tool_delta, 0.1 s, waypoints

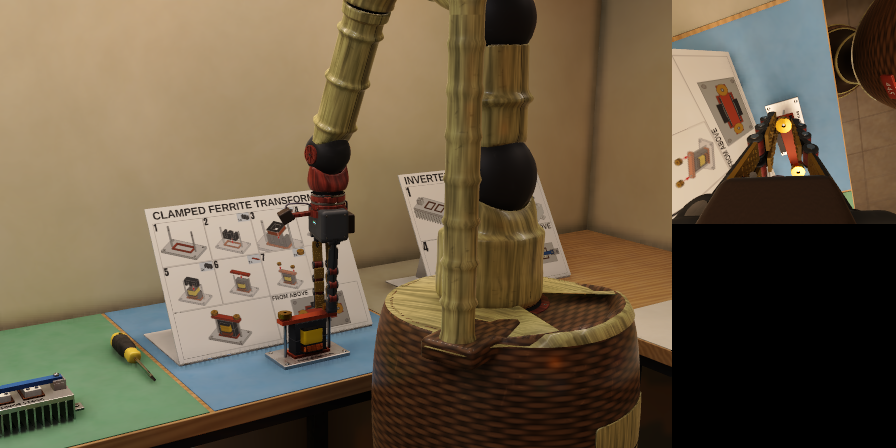R -14 516 1594, 0 100 0, 31 0 -95, 23. Base. Camera 1420, 0 23 97, 100 0 0

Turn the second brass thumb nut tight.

R501501500500500502513 B500500500
